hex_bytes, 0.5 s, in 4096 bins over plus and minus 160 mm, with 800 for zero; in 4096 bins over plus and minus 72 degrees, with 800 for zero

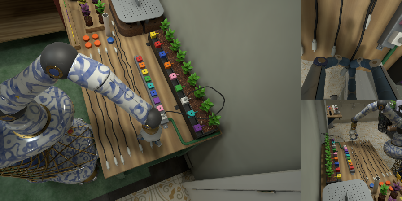R 86 865 209, 11 99 -3, 98 -10 16, 2, tips 0 -14 132, 2 2 132, -8 6 131. Base. Camera 929, 9 90 42, 100 -9 0

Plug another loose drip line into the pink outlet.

8878915646817D4A68F9E80084A7D27B37D079A8497D17B5800800800
